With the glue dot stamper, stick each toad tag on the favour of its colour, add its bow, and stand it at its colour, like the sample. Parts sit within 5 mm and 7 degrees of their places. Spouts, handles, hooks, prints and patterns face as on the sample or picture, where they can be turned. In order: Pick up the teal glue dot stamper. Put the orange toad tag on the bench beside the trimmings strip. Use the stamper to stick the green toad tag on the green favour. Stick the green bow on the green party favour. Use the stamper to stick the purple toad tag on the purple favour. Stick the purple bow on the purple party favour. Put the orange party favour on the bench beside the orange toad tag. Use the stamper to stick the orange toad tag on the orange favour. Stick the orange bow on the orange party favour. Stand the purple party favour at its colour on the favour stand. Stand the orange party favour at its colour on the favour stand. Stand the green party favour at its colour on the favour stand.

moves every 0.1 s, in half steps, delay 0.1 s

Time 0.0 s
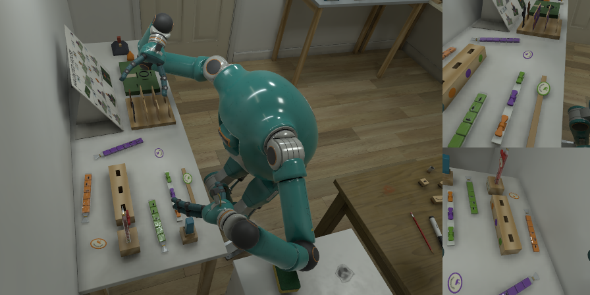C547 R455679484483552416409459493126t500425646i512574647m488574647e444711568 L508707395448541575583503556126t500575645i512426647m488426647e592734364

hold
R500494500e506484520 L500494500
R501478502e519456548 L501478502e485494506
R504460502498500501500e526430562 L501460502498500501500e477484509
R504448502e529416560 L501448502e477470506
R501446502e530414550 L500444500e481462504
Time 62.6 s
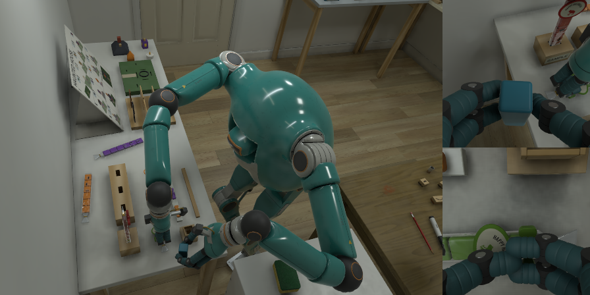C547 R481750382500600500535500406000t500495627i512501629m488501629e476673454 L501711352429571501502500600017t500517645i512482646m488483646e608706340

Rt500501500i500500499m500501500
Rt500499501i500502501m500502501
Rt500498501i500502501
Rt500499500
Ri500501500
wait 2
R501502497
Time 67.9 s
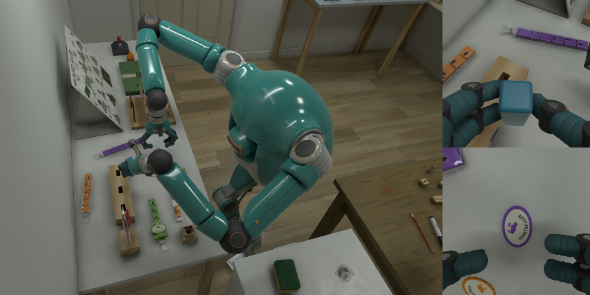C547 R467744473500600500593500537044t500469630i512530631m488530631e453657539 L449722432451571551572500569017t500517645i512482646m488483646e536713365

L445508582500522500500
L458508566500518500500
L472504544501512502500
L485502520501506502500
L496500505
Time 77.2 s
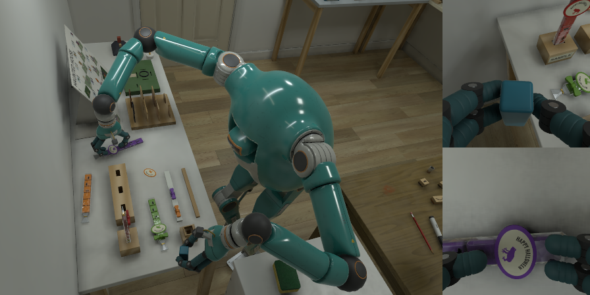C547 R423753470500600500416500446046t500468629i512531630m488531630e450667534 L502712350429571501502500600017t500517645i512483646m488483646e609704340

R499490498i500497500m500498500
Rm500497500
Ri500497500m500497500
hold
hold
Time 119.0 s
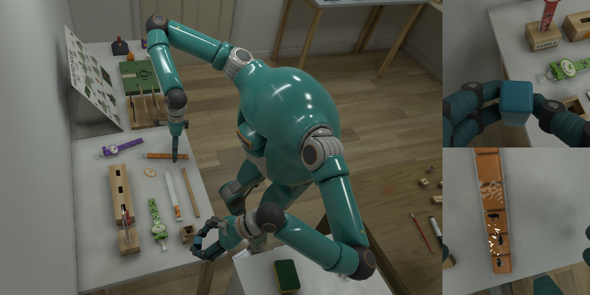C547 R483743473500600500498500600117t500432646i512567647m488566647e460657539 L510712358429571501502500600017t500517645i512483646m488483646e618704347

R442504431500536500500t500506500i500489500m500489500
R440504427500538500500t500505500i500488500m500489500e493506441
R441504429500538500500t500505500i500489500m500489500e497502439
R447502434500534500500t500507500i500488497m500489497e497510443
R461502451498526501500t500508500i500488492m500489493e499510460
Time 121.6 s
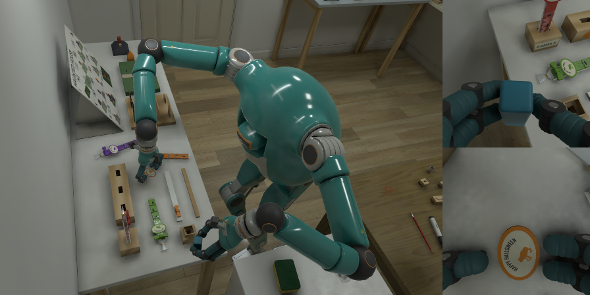C547 R462756447500600500544500590042t500469629i512529630m488529630e457667515 L511712358429571501502500600017t500517645i512483646m488483646e618704347

R501504502 L492502520500504500500
R501502502 L484506543500510500500
Rt500503500i500495500m500495500 L475508569500518500500
Rt500503500i500495500m500495500 L468512590500522500500
Ri500495500m500495500 L463514601500524500500
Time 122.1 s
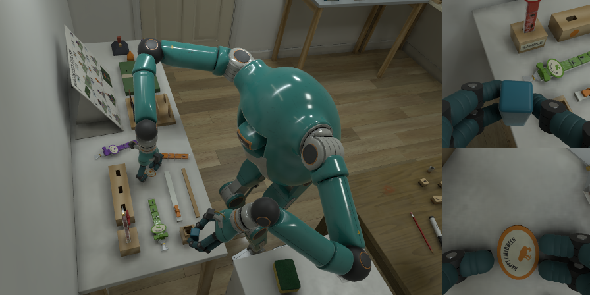C547 R462756447500600500544500590034t500474629i512525630m488525630e457667515 L507713367430571506509500600017t500517645i512483646m488483646e613705347

Rt500503500i500495500m500495500 L462514604500524500500
Rt500503500i500495500m500495500 L462514604501524502500
Rt500500499i500499500m500499500 L462514604501524502500e415532515
Rt500502498i500497498m500498498 L464514603500524500500
R500500500t500505497i500496497m500496497 L462514604500524500500
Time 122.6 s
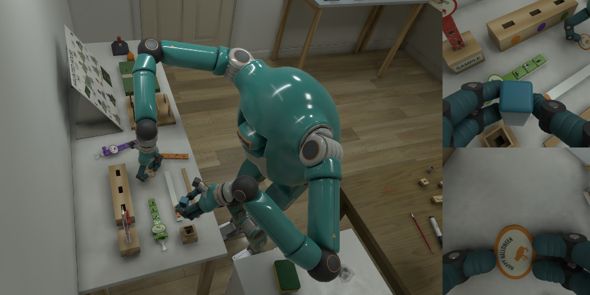C547 R462756447500600500544500590028t500475630i512520631m488520631e457667515 L498717395433571521530500595017t500517645i512483646m488483646e593711348

R500490500t500506498i500496498m500496498 L462514604500524500500
R499476503499502498500t500507498i500494499m500494499 L462514604502524499500
R500458517500514500500 L464514603502524499500
R498446536500530500500t500507497i500494498m500494498 L464514603501524502500
R497438558500550500500e508452565 L465514600501524502500
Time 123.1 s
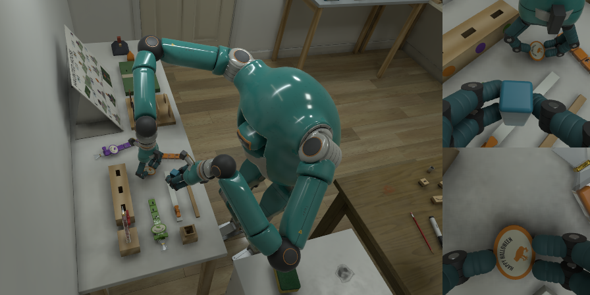C547 R462751449500600500548500588027t500475630i512520631m488520631e457664518 L488721423440571536551500586017t500517645i512483646m488483646e569716356

R496436578500566500500 L467512593500522500500
R494436587500574500500 L474508571500516500500
R494438587502576499500 L484506547500510500500
R495438584502572499500 L493504522500506500500
R496442576503566501500
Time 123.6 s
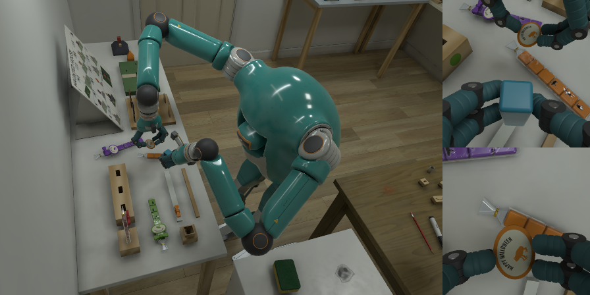C547 R460734469500600499589500546027t500475630i512520631m488520631e461653541 L480724445446571545565500576017t500517645i512483646m488483646e553718367

R497458558502552499500
R497474538502534499500
R498488518502516499500
hold
hold
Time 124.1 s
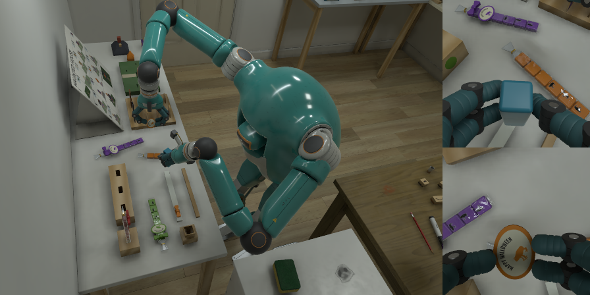C547 R460724482500600499600500507027t500475630i512520631m488520631e467651556 L480724446447571546565500576017t500517645i512483646m488483646e553718368

hold
L499502503
L491506516
L482512530e479512526
L473516545
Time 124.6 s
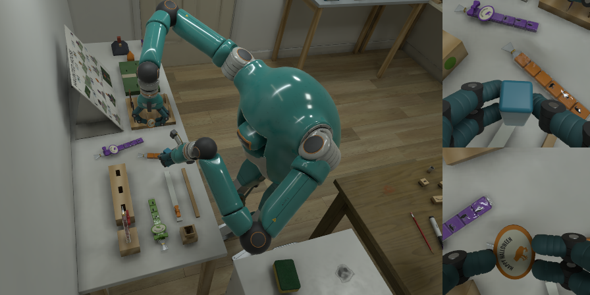C547 R460724482500600500600500507027t500475630i512520631m488520631e467651555 L479725447447571546565500576017t500517645i512483646m488483646e552719369

L468520556
L464522561
L466522560
L470524552
L476524543
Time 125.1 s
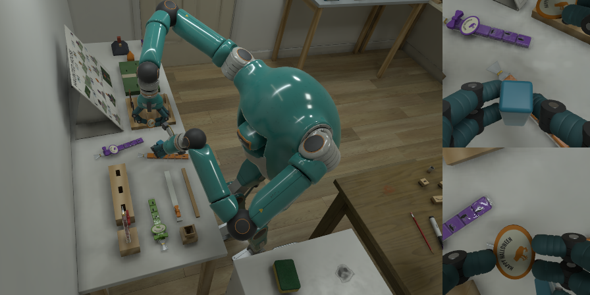C547 R460724482500600500600500507027t500475630i512520631m488520631e467651555 L471730461447571546565500576017t500517645i512483646m488483646e542721380

L485526525
L494524509
L498522501
L501518502501500502500
hold
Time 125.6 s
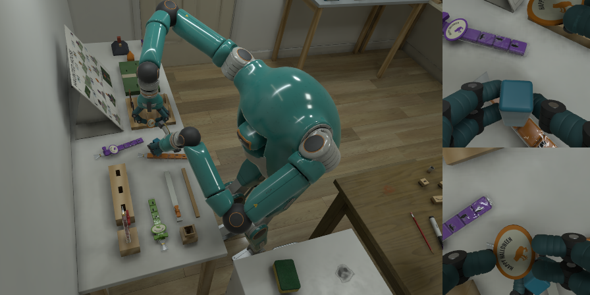C547 R460724482500600500600500507027t500475630i512520631m488520631e467651555 L467736467447571546565500576017t500517645i512483646m488483646e540723386

hold
L501516497
hold
hold
L500500500
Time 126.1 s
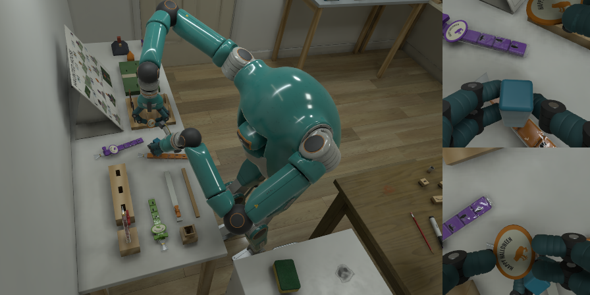C547 R460724482500600500600500507027t500475630i512520631m488520631e467651555 L467736468446570547566500576017t500517645i512483646m488483646e541724385

L501482494
L508462480499504498500e498482487
R501500497 L518448456500508500500e511478466
R505506489 L530462428500514500500e532482441
R508516477 L537478406500518500500e553488425
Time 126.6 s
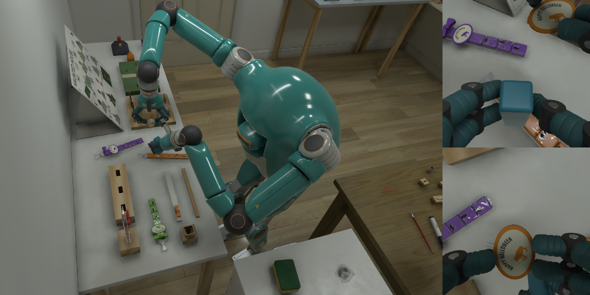C547 R460724482500600500600500507027t500475630i512520631m488520631e467650555 L469729463448571548567500574017t500517645i512483646m488483646e541720382

R515528458e484498455 L542486398502520499500e566488423
R520536445 L542486398502520499500e570486429
R522540441 L543486397500520500500e572484438
R522540444 L543488397500520500500e569484445
R516530457498500501500 L542488398500520500500e565484453
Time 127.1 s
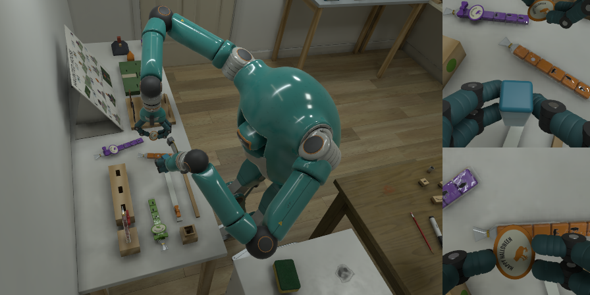C547 R464732471501600500600499507027t500475630i512520631m488520631e463651542 L480724437457571556579500561017t500517645i512483646m488483646e558717363

R509520472 L542486398502520499500e560482461
R505508487 L542486398502522499500e558480467
L542488398500522500500e551480472
L542488398500520500500e545480476
L543490400499520498500
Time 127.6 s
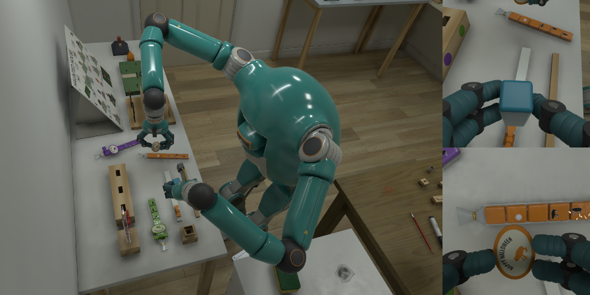C547 R466736464500600500600500507027t500475630i512520631m488520631e460653534 L492721409468570564589500545017t500517645i512483646m488483646e575712352

L541502404499518498500
L536516412500514500500
R500502500 L527522433500510500500
L518522459
L509516482
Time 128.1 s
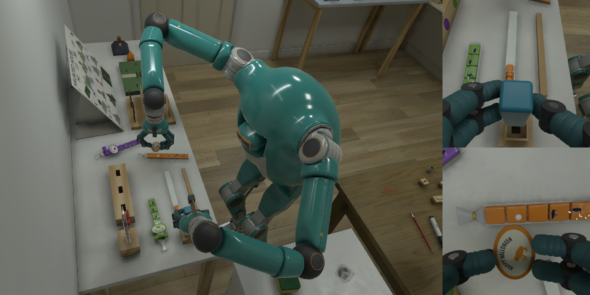C547 R466736464500600499600500507027t500475630i512520631m488520631e460653534 L502722385478570567595500531017t500517645i512483646m488483646e585709348

hold
L499500498
hold
R500502500 L498502501
R501516504 L499516506
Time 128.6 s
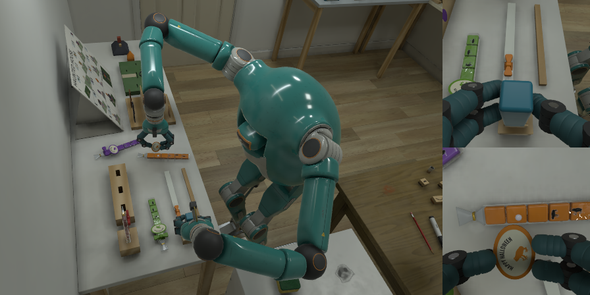C547 R466736464500600499600500507027t500475630i512520631m488520631e460653534 L503724382478571567595500531017t500517645i512483646m488483646e586709348

R500534510500498500500 L500528510
R500550514 L500530510
R501558516500496500500 L499526506
R502552513 L499520503
R500538507 L500514500
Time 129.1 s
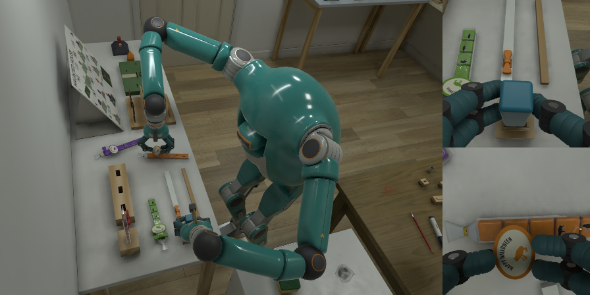C547 R466746467500600500600500509027t500475630i512520631m488520631e459658535 L503730384478571567595500531017t500517645i512483646m488483646e587712349

R499526503 L500508500
R500520500
R500510500
hold
hold
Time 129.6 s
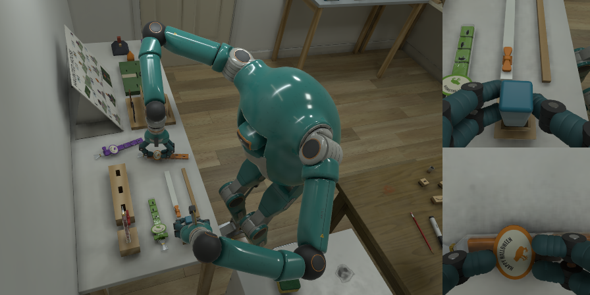C547 R467753467500600499600500510027t500475629i512520631m488520631e458661534 L503732384478571567595500531017t500517645i512483646m488483646e587713349

R498502501t500504499i500497499m500497499 L500506500
R498500501t500501500i500500501m500500501 L500510500
Rt500498500i500502500m500502500 L500512500
R500500500t500497500i500503500m500503500 L500510500
Rt500495500i500505500m500505500
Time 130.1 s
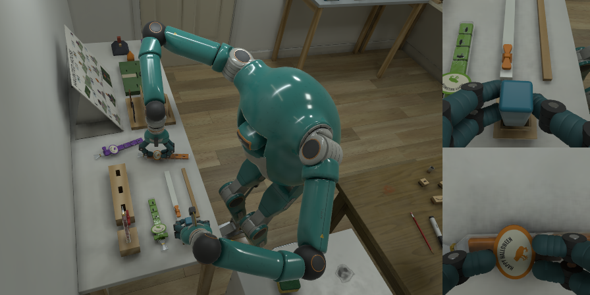C547 R466753467500600499600500510029t500475630i512521631m488520631e458661534 L503734384478571567595500531017t500517645i512483646m488483646e588714350

Rt500493500i500509500m500509500
Rt500496500
Ri500507500m500507500
R500496500i500505500m500505500
R500492500
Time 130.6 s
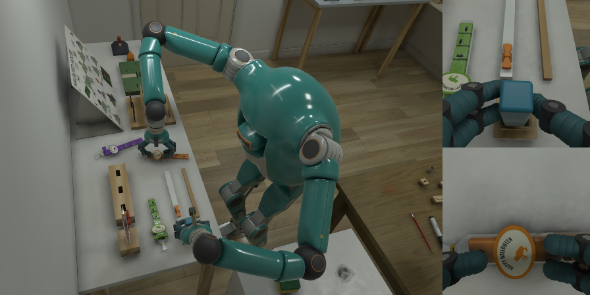C547 R467753467500600500600500510044t500469629i512530631m488530631e458661534 L503734384478571567595500531017t500517645i512483646m488483646e588714350

R500490500i500501500m500501500
R499492498i500499500m500499500
Ri500498500
hold
R500500500m500499500
hold
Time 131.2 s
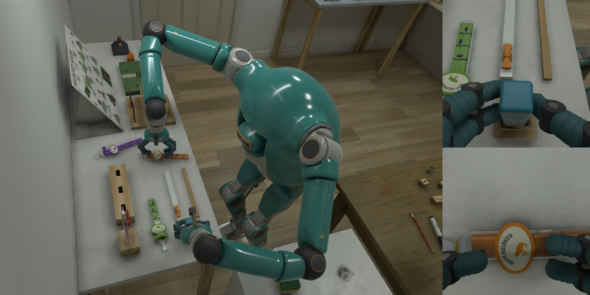C547 R467751467500600500600500510044t500469629i512530631m488530631e458660535 L503734384478571567595500531017t500517645i512483646m488483646e588714350

Rt500506500i500496500m500496500
Ri500495500m500495500
Ri500495500m500495500
Rt500503500i500495500m500495500
Rt500502500i500495500m500495500
Rt500502500i500495500m500495500
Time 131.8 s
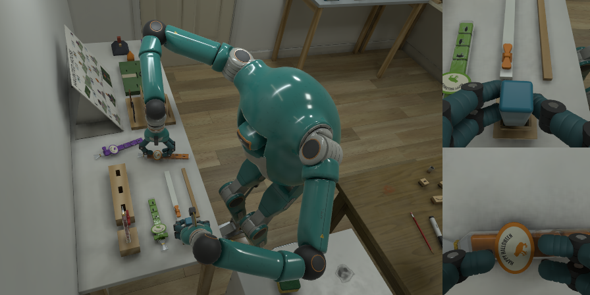C547 R467751467500600499600500510032t500475630i512524631m488524631e458660535 L503734384478571567595500531017t500517645i512483646m488483646e588714350

Rt500502500i500495500m500495500
Rt500503500i500495500m500495500
Rt500503500i500495500m500495500
Rt500504500i500495500m500495500
Rt500504500i500495500m500495500
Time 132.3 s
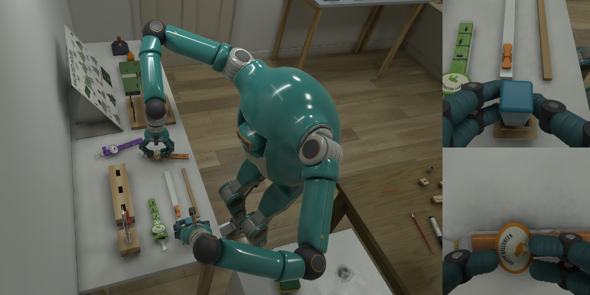C547 R467751467500600499600500510022t500478630i512517631m488517631e458660535 L503734384478571567595500531017t500517645i512483646m488483646e588714350

Rt500504500i500495500m500495500
Rt500504500i500495500m500495500
Rt500504500i500495500m500495500
Rt500505500i500495500m500495500
Rt500505500i500495500m500495500
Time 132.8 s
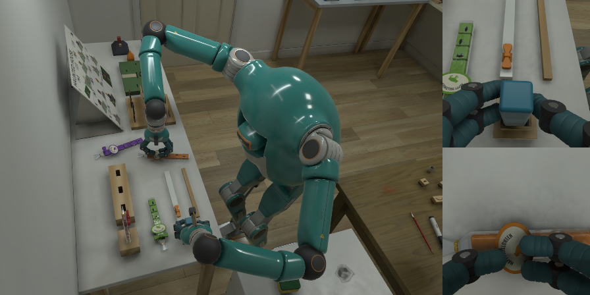C547 R467751467500600499600500510009t500484630i512510631m488510631e458660535 L503734384478571567595500531017t500517645i512483646m488483646e588714350

Rt500505500i500495500m500495500
Rt500505499m500496500
Rt500505499
R497502499t500505500
R496504501t500500499
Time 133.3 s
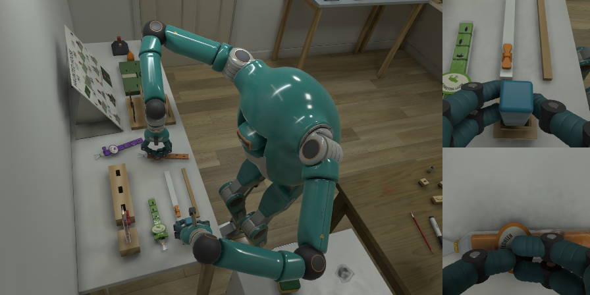C547 R467751467500600499600500510000t500491630i512505631m488505631e458660535 L503734384478571567595500531017t500517645i512483646m488483646e588714350

R497508499t500503497i500496498m500496498
R500514500t500509493i500491495m500491495
R504520502t500514490i500487492m500487492e498504494
R506526505i500490493m500490493e498506494
R507530507
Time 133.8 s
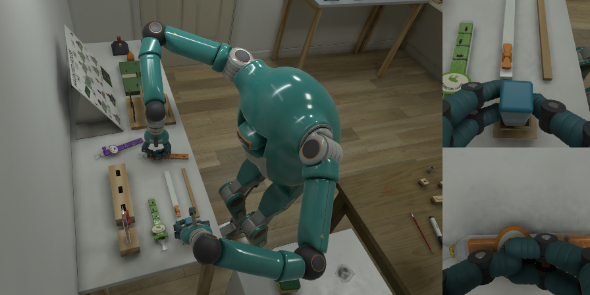C547 R467753467500600499600500510000t500496626i512500627m488500627e458661534 L503734384478571567595500531017t500517645i512483646m488483646e588714350

R507536510t500511493i500492496m500492496
Rt500510495i500493498
R504532509
Rt500509497m500494499
hold
Lt500479490i500516494m500518492
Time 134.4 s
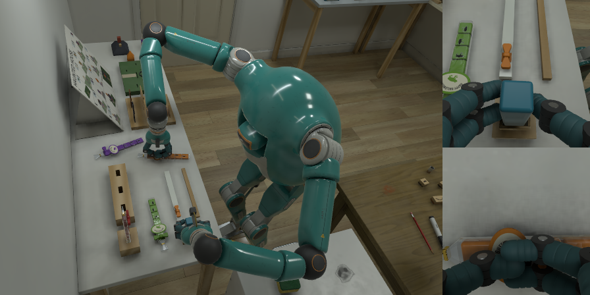C547 R467754467499600498600501510000t500497623i512497623m488497624e458661534 L503734384478571567595500531017t500517645i512483646m488483646e588714350

R500524507 Lt500493497i500506498m500507498
R496516505 Lt500501500i500499500m500499500
R495508503 Lt500502500i500498500m500498500
R494502502t500509496 Lt500502500i500497500m500497500
R493498500 L497500499t500503500i500496500m500496500
R493492500t500508495i500494497m500494497 Lt500513500i500488500m500488500
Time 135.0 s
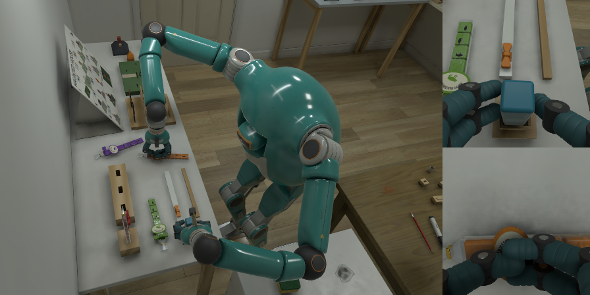C547 R467753467500600499600500510000t500498625i512499627m488498627e458661534 L503735384478571567595500531024t500521645i512480647m488480646e588714350

R496486501t500505498i500497499m500497499
R500482500t500504498i500498499m500498499 L502498499t500509500i500491500
R502488499t500503499i500498499m500498499 L505488489
R500496500i500499499m500499499 L507476475
R500500500i500498499m500498499 L509464464
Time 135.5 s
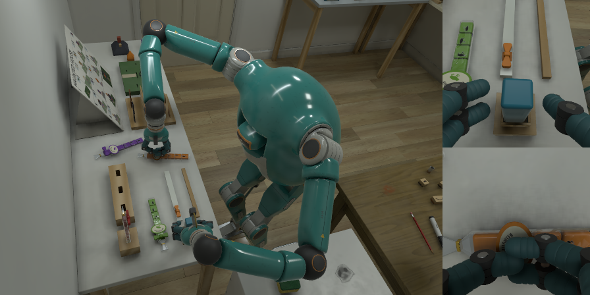C547 R466750467500600499600500510000t500497627i512500628m488500628e459660535 L504733383478571567595500531047t500533645i512468647m488469646e588713349

L514456456500498500500
Rt500501499i500499499m500499499 L524448440500488500500
Rt500499500i500501500m500501500 L531444422500474500500
Rt500497501i500503501m500503501 L537446416500462500500
Rt500496501i500504501m500504501 L536452419500458500500
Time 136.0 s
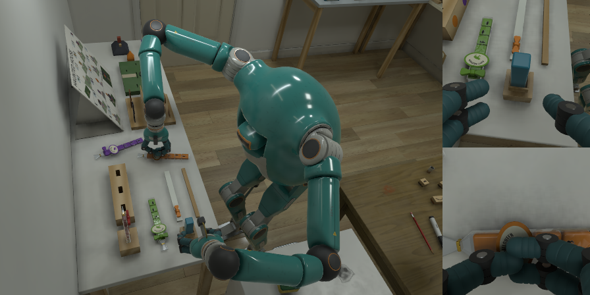C547 R466750467500600499600500510000t500496627i512501629m488501629e459659535 L509719366469571563590500544047t500533645i512468647m488468646e594705346

Rm500503501 L529462436500466500500
L518476459500476500500
Rt500499501i500501501 L508488480
Rt500502499i500498499m500498499 L504498495500496500500
Rt500509495i500492496m500493496
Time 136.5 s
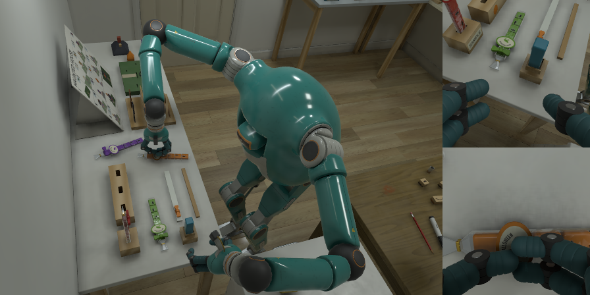C547 R466750467500600499600500510000t500493628i512505630m488504630e459660535 L515712354455571555578500563047t500533645i512468647m488468646e607698344

R500500500t500514490i500487492m500488492
R500498500t500513490
R501486497t500504495i500498496m500498496
R505474487t500489502i500513501m500513501
R518476459500496500500t500479504i500520502m500517502
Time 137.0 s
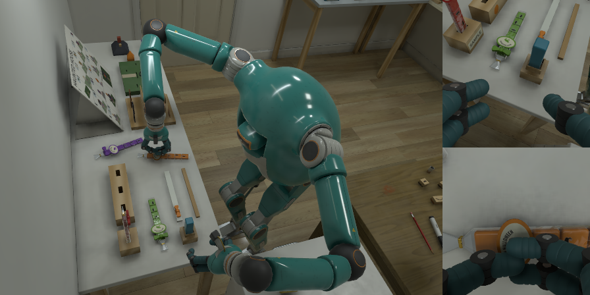C547 R466748467500600499600500510000t500497625i512502627m488502627e459659535 L515712354455571555577501563047t500533645i512468647m488468646e607698344

R530486431501492502500t500478505i500518503m500521503e496490427
R536492415500490500500t500485504i500515503m500515503e500492408
R538492411500490500500i500508501
R538492408500490500500t500498501m500503501
R539494409500490500500t500500499i500501500
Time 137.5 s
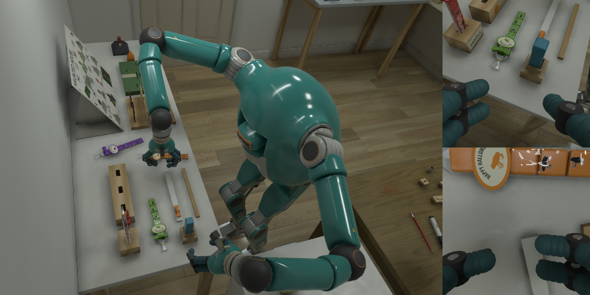C547 R475744447500600500599500517032t500474630i512523631m488524631e459657517 L515712354455571555578501563047t500533645i512468647m488468646e607698344

R539494409500490500500t500501499
R538494408500490500500
R538492408500490500500t500501500i500499500m500499500
R539492409498490501500
R537494413498490501500e539508422
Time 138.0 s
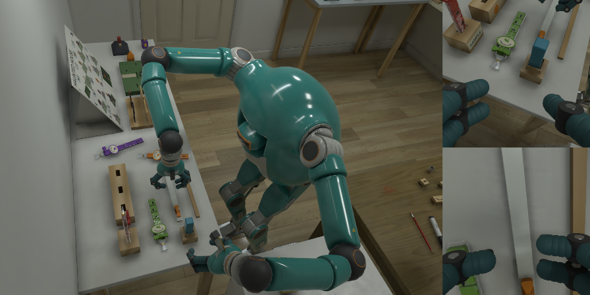C547 R485742422500600501596500526031t500475630i512523631m488523631e464660492 L515712354455571555578501563047t500533645i512468647m488468646e607698344

R535494420497490499500e540506428
R526494439499492498500
R516496460500496500500
R508500480
hold
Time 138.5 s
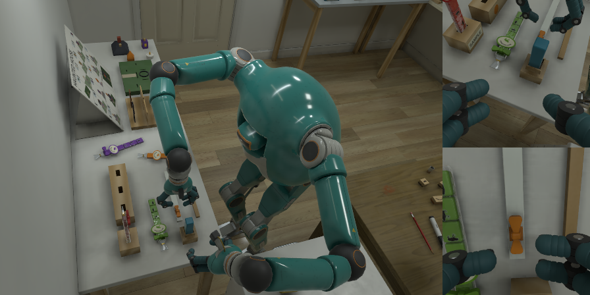C547 R493741405500600500595500533030t500476630i512523631m488523631e473662475 L515712354455571555578501563047t500533645i512468647m488468646e607698344

hold
R498500501
hold
hold
R498516501
R498532501
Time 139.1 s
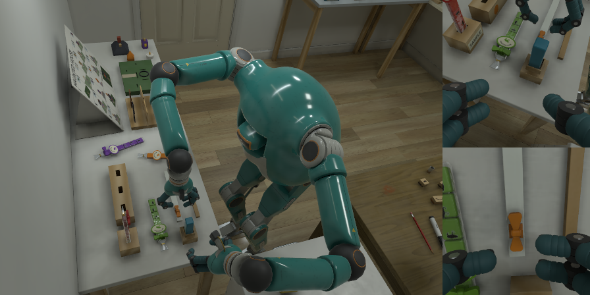C547 R493741405500600500595500533030t500476630i512523631m488523631e474662475 L515712354455571555578501563047t500533645i512468647m488468646e607698344

R498542501
R499542503
R499534503
R498524501
hold
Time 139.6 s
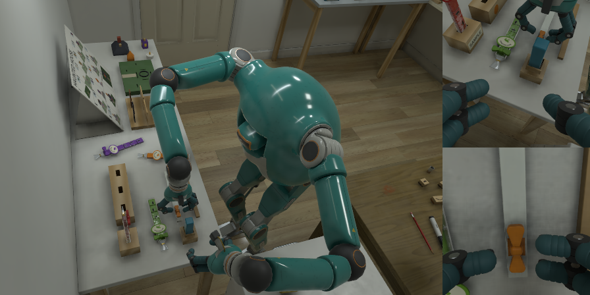C547 R492751406500600500595500533030t500476630i512523631m488523631e474668474 L515712354455571555578501563047t500533645i512468647m488468646e607698344

hold
R502500499
hold
R500500500
hold
Rt500505500i500495500m500495500
hold
Ri500495500m500495500
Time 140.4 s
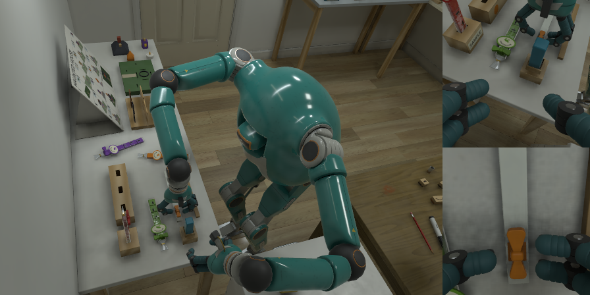C547 R492752406500600500595500533029t500476630i512522631m488522631e474669474 L515712354455571555578501563047t500533645i512468647m488468646e607698344

Rt500503500i500495500m500495500
Ri500495500m500495500
Rt500503500i500495500m500495500
Rt500504500i500495500m500495500
Rt500504500i500495500m500495500
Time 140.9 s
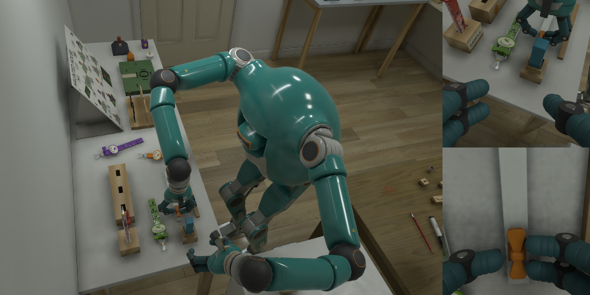C547 R492752406500600500595500532016t500482630i512514631m488514631e474669474 L515712354455571555578501563047t500533645i512468647m488468646e607698344

Rt500504500i500499500m500495500
Rt500504500m500500499
Rt500504499i500501499m500500499
Rt500502499
Ri500497499m500496499
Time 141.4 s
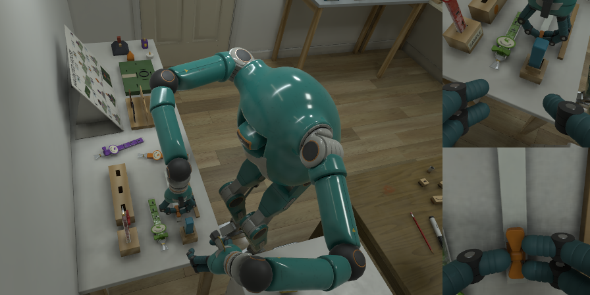C547 R492752406500600500595500533008t500487630i512513631m488512631e474669474 L515712354455571555578501563047t500533645i512468647m488468646e607698344

Rt500503498i500494498m500493498
Rt500504497i500493497m500492497
Rm500494497
R500494500t500506496i500494497
R500484500t500506497m500494497
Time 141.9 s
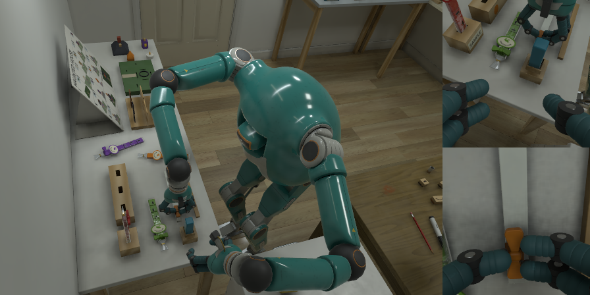C547 R492752406500600500595500532007t500487629i512512631m488510631e474669474 L515712354455571555578501563047t500533645i512468647m488468646e607698344

R496472508500502500500
R485464525500504500500
R471464549500506500500
R456474574500510500500
R449482589500510500500
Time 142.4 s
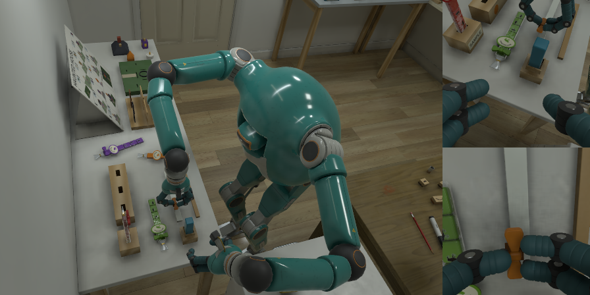C547 R489745411500600500595500530006t500487629i512512631m488510631e470663480 L515712354455571555578501563047t500533645i512468647m488468646e607698344

R447484592500512500500
R447482592502512499500
R447482592502512499500e478478591
R446484591502512499500e484476593
R446484591500512500500
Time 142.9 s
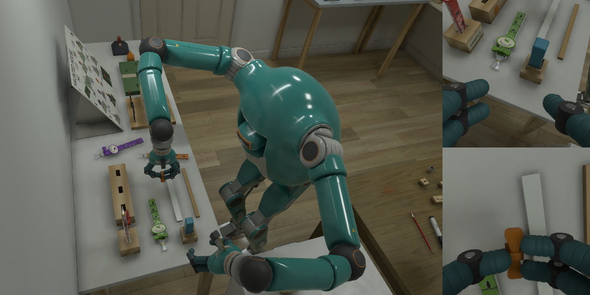C547 R475740436500600499598500519006t500487629i512511631m488510631e461657505 L515712354455571555578501563047t500533645i512468647m488468646e607698344

R448484590500510500500
R451484587502510499500
R458486573502510499500
R469490553
R483494531501504502500
